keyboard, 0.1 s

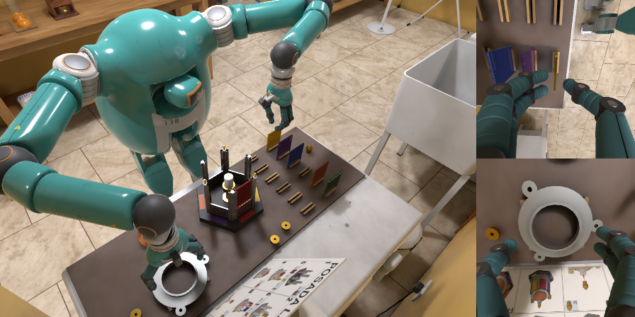R -143 690 286, 0 100 1, 76 -1 64, 104, tips 0 -61 145, 12 60 147, -12 60 147. L 124 648 750, 0 100 0, -64 0 77, 19, tips 0 19 145, 12 -17 146, -12 -17 147. Base. Camera 777, 0 74 67, 100 0 0

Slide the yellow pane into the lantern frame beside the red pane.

L> f5
